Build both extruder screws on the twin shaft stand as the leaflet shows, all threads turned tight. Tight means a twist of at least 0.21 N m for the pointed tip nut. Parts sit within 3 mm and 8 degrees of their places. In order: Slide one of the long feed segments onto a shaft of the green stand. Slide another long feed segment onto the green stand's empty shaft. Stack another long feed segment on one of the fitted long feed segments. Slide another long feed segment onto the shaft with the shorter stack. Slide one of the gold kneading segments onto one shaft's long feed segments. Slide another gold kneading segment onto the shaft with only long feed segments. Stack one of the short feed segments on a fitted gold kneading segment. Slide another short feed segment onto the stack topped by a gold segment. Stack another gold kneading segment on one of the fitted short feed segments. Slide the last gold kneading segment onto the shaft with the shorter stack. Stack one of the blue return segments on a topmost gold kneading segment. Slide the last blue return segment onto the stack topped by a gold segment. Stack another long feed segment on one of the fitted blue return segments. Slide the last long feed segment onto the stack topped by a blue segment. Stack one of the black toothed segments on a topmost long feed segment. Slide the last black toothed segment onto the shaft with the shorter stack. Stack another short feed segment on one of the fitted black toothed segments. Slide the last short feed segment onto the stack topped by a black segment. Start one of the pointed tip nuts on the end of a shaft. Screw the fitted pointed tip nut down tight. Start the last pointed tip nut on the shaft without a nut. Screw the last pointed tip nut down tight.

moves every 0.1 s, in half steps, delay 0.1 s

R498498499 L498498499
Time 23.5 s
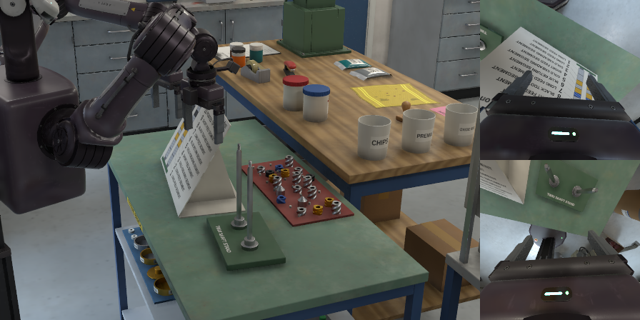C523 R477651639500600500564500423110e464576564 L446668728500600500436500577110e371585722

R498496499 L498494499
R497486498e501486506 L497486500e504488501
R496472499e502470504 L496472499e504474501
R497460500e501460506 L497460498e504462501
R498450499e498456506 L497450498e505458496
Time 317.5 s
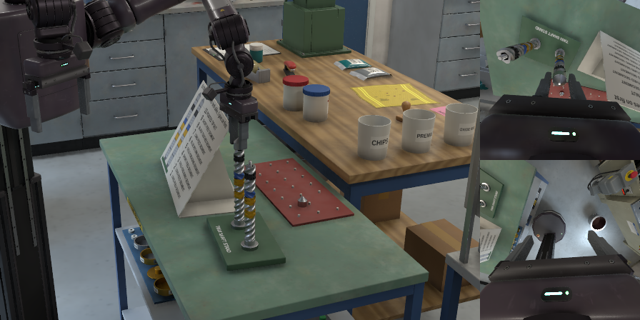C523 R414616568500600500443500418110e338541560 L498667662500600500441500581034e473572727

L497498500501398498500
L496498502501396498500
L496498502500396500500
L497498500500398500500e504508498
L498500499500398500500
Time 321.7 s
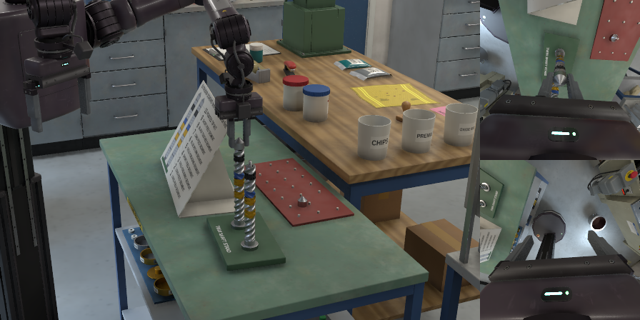C523 R414616568500600500443500418110e338541560 L498667662500600500597500522027e475577729

L494500498500610500500e499488492
L494500498500608500500
L494500498500610500500
L492500497500594500500e500486490
L491500499500564500500
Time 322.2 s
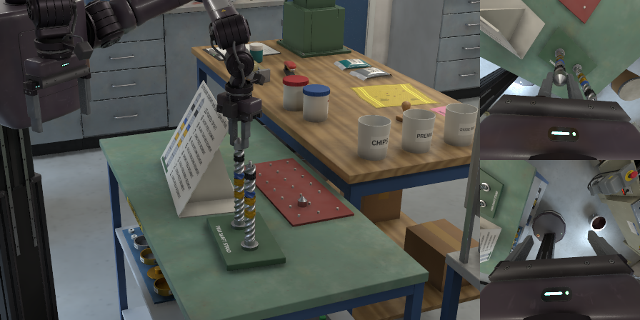C523 R414616568500600500443500418110e338541560 L498667662500600500570500428027e474574728

L491500499500544500500
L491500499500536500500
L491500499500536500500
L491500499500536500500
L491500499500552500500
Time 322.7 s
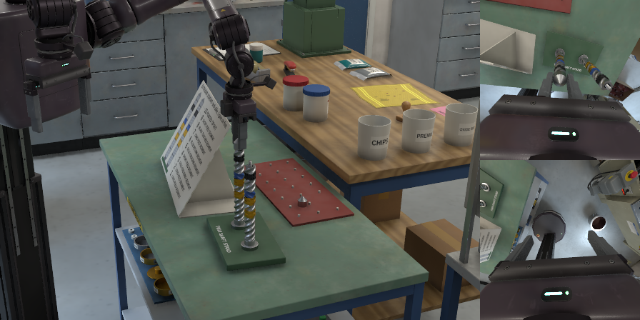C523 R414616568500600500443500418110e337541560 L498667662501600500535500406027e474572728

L491500499500582500500e503506495
L491500499502604501500e503504495
L492500501502610501500e502500494
L492500501502610501500
L492500501502608501500
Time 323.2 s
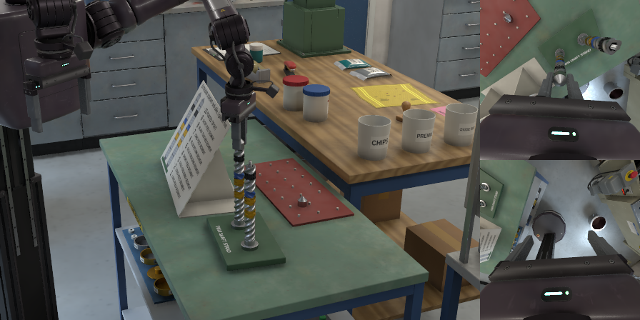C523 R414616568500600500443500418110e337541560 L498667662501600500453500412027e473573728

L492500501502610501500
L492500501502610501500e506510495
L493500503503610500500
L493500503503608500500
L493500503501608498500e503500492
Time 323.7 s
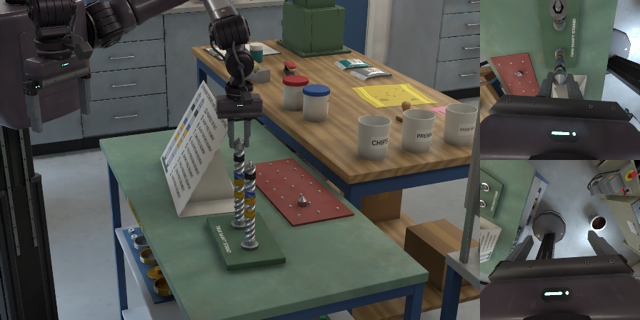C523 R414616568500600500443500418110e337541560 L498667661500600500400500496027e474573728

L493500503500610500500
L495500504500610500500
L495500504500610500500
L496500502500584500500
L496500502500540500500
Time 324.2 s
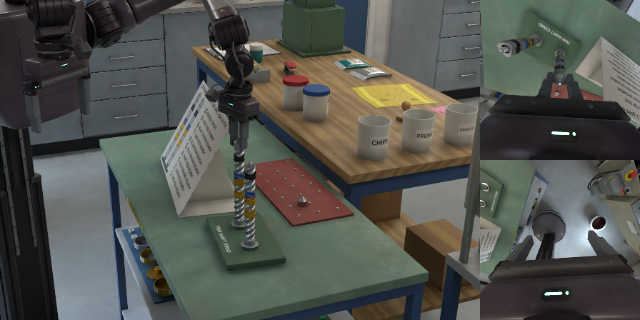C523 R413616568500600500443500418110e337541560 L498667662500600500444500583027e473572727

hold
hold
L496500502500500500510
L496500502500500500507
hold
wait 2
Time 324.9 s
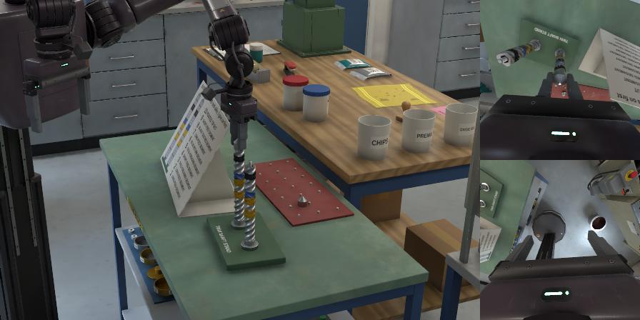C523 R414616568500600500443500418110e337541560 L498667662500600500453500588028e473571727

hold
L497498500501492498500
L498498499501456498500
L498498499500418500500
L499498502500400500500
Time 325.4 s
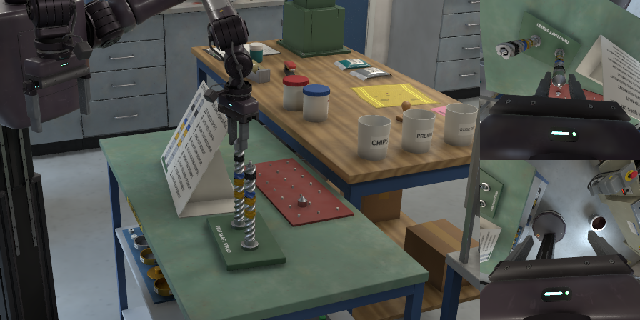C523 R414616568500600500443500418110e338541560 L498667662500600500434500575034e473572727

L499498502500398500500e504512501
L497498500498398499500
L496498502500396500500e503508500
L496498502500396500500
L497498500500398500500
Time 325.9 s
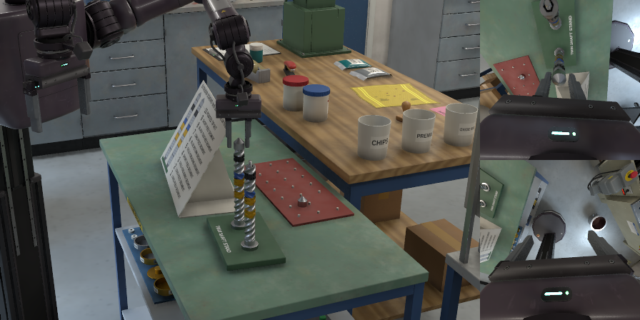C523 R414616568500600500443500418110e338541560 L498667662500600500401500487034e474576729

L497500500500398500500
L497500500500396500500e503504495
L497498500501396498500
L497498500501398498500
L496498499500398500500
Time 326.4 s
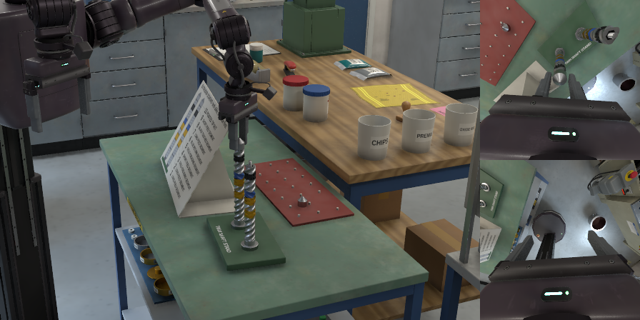C523 R414616568500600500443500418110e338541560 L498667662500600500456500410034e475578729

L498498499500398500500
L497498500500396500500e502504497
L497498500500396500500
L497498500500398500500e500490493
L497500500500398500500
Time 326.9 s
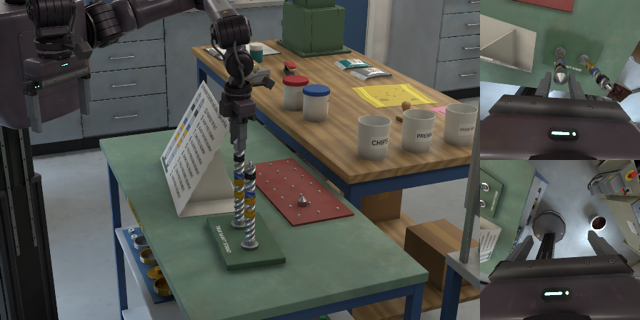C523 R414616568500600500443500418110e338541560 L498667662500600500550500413034e475581730

L498498499501398498500
L497498500500396500500e503506495
L497498500500396500500e501492496
L499498502500398500500e500490493
L497498500500398500500
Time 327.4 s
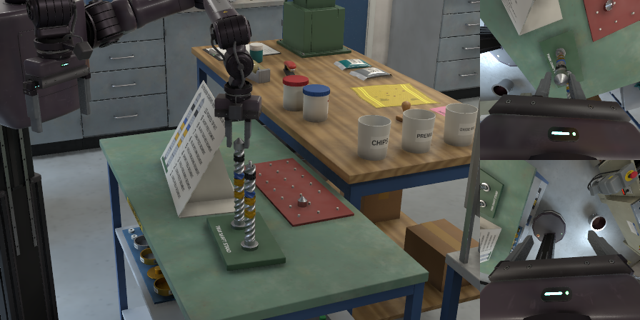C523 R414616568500600500443500418110e338541560 L498667662500600500600500493034e475580729

L497498500500396500500e502504497
L497500500500396500500
L497498500500398500500e500492493
L499498502500398500500
L499498502500404500500e502498494
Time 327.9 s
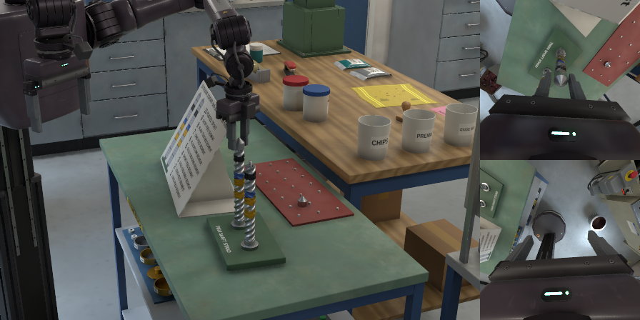C523 R414616568500600500443500418110e338541560 L498667662500600500561500579034e475580729

L497500500500440500500
hold
hold
L497498500500500500500
hold
L497498500500500500466
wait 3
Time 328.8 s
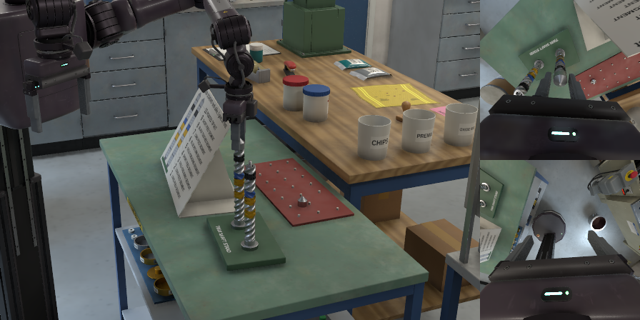C523 R414616568500600500443500418110e338541560 L498667662500600500529500596034e475580729

hold
hold
L497498500498508499500
L497498500498544499500
L497498500500584500500
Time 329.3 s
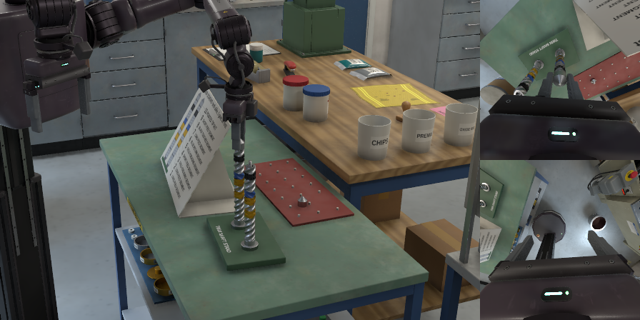C523 R414616568500600500443500418110e338541560 L498667662500600500531500595027e475580729

L496498499500602500500e500488493
L496498499500604500500
L497498498500604500500
L496498499500604500500e500488490
L494498498500606500500
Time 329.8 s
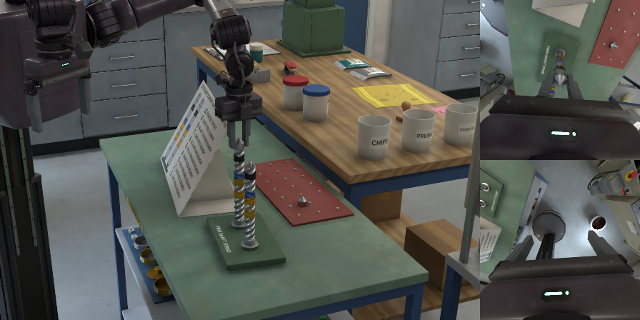C523 R414616568500600500443500418110e338541560 L498667662500600500594500535027e475578729

L494498498500606500500
L494498498500604500500e500486490
L494498498500604500500
L492498497500606500500
L492498497500606500500e499486487
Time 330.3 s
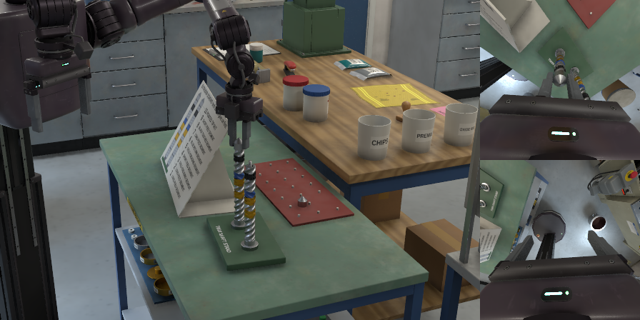C523 R414616568500600500443500418110e337541560 L498667662500600500580500440027e474574728

L491498499500606500500e500488490
L491498499500604500500e502502497
L491498499500604500500
L490500500500606500500
L490500500500606500500e503504495
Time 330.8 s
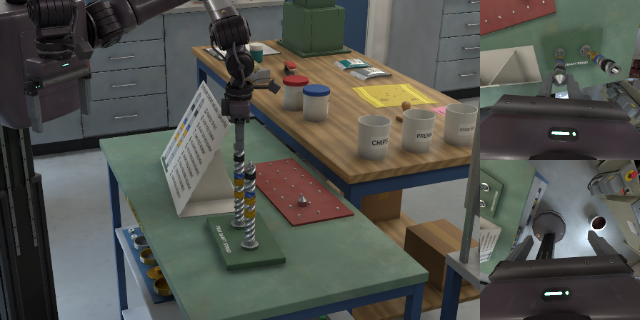C523 R414616568500600500443500418110e337541560 L498667662500600500493500400027e474573728

L492500501502604501500
L492500501502604501500
L492500501502604501500
L492500501502606501500e503504495
L493500503502606501500
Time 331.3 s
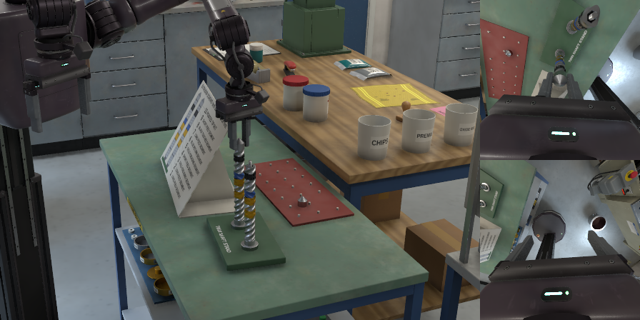C523 R414616568500600500443500418110e337541560 L498667661500600499413500452027e474573728

L493500503502604501500
L493500503503604500500e503502495
L495500504501606498500
L495500504500604500500
L495500504500604500500
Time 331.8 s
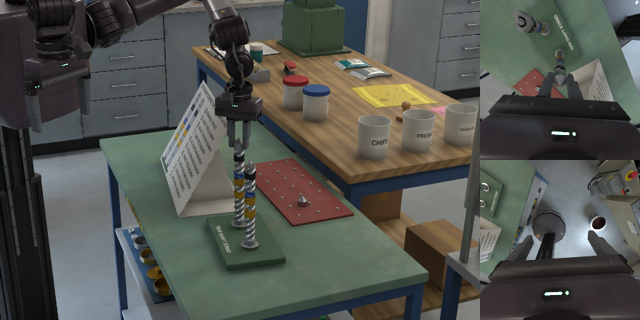C523 R414616568500600500443500418110e337541560 L498667661500600500412500548027e474573728

L496500502500598500500
L496500502501560498500
L496500502501520498500
hold
L496500502500500500500
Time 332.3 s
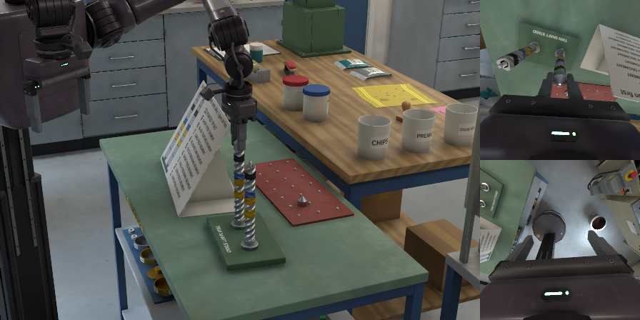C523 R414616568500600500443500418110e337541560 L498667662500600500461500592027e473572727

hold
L496500502500500500510
L496500502500500500507
hold
hold
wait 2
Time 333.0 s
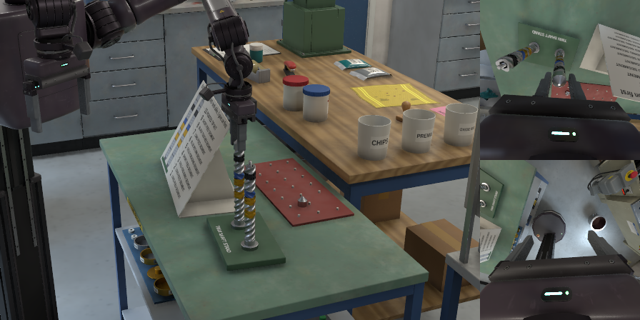C523 R413616568500600500443500418110e337541560 L498668662500600500461500592034e473572727

L498498499500492500500
L498498499500456500500e503500492
L497498500500416500500
L499498502500400500500
L499498502500398500500
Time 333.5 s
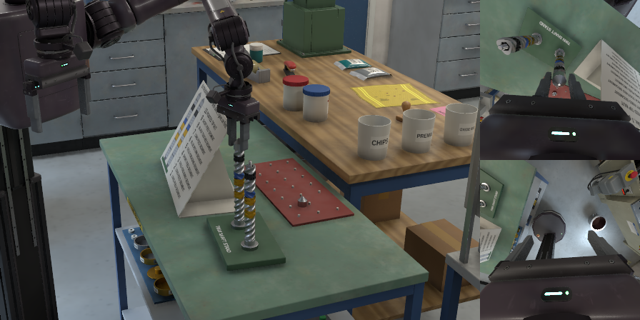C523 R414616568500600500443500418110e338541560 L498668662500600500426500568034e474573727

L497498500500396500500e504508498
L496498502500396500500
L497498500500398500500
L497498500500398500500
L497500500501398498500e504508498
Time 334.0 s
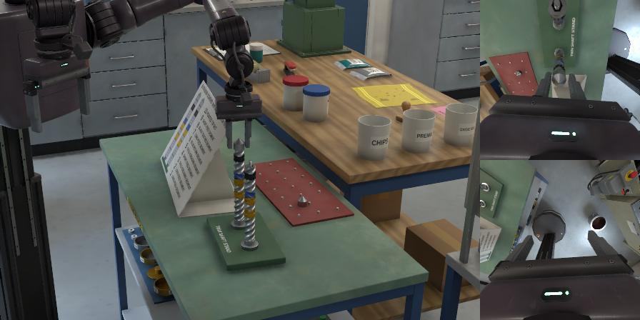C523 R414616568500600500443500418110e338541560 L498667662500600500403500477034e474576729

L497500500501396498500
L496498499500396500500
L497498500500396500500e503506500
L497498500500398500500
L497498500500398500500
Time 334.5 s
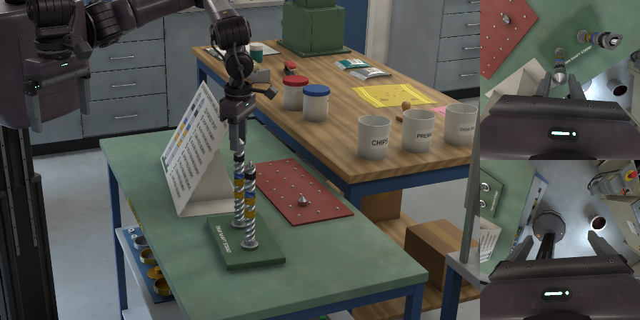C523 R414616568500600500443500418110e338541560 L498667662500600500466500406034e475579729

L497498500500398500500e502506497
L497498500500396500500
L497498500501396498500e501492496
L497500500501396498500
L498498499500398500500e503498492
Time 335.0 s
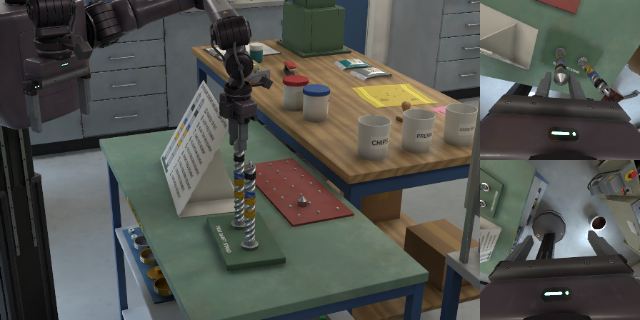C523 R414616568500600500443500418110e337541560 L498667662500600500559500419034e475580730

L497498500500398500500
L497498500500396500500e502502497
L497500500500396500500e501494496
L499498502500398500500e500492493
L497498500500398500500
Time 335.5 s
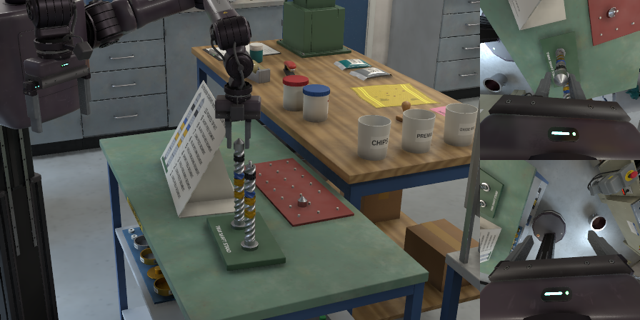C523 R414616568500600500443500418110e338541560 L498668662500600500600500504034e475580729

L497498500500398500500
L497498500500396500500e502496494
L497498500500396500500e500486493
L497498500500406500500
L497500500500442500500
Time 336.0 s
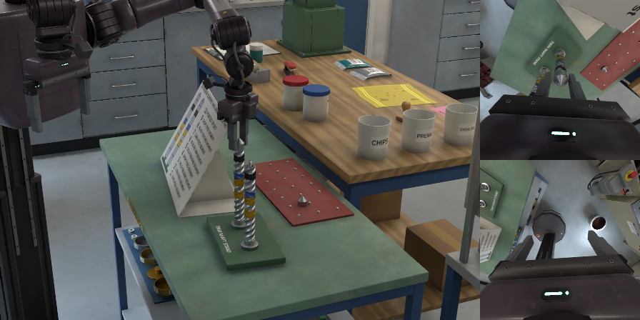C523 R414616568500600500443500418110e338541560 L498667662500600500553500585034e475579729

L499498502500478500500
L499498502
hold
L497498500498502499466
hold
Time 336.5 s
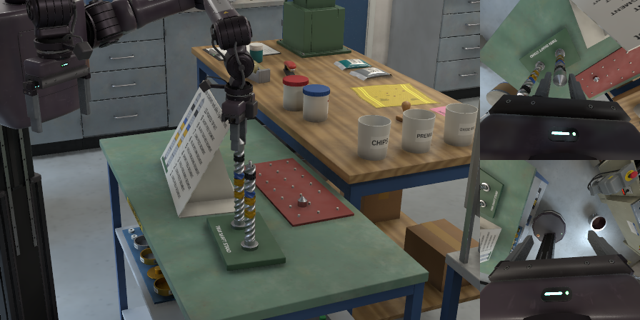C523 R414616568500600500443500418110e338541560 L498667662500600500537500593034e475580729

hold
hold
hold
hold
L496500499500508500500
L496500499500546500500e501488488
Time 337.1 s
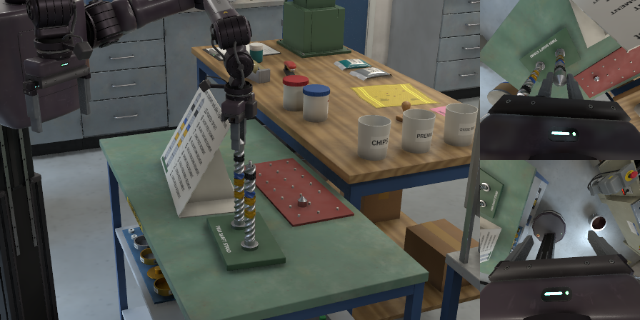C523 R414616568500600500443500418110e338541560 L498667662500600500537500593027e475580730

L496500499500586500500
L496500499500606500500
L497500498500610500500
L497500498501612498500e501488488
L495500497501612498500
